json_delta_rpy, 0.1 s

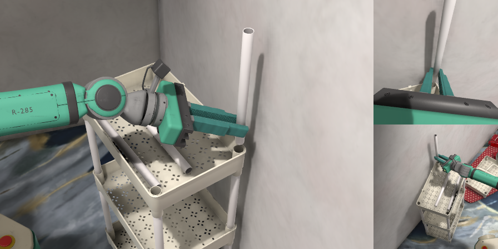R 313 -641 697, 56 -74 -38, -80 -60 0, 17. Camera -336 -875 1368, 63 34 -70, 48 -88 0

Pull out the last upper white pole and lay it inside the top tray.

{"arm": {"position": {"x": 0.6, "y": 1.4, "z": 2.3}, "rotation": {"roll": 3.3, "pitch": -1.4, "yaw": -2.5}, "grip": 0.00}}
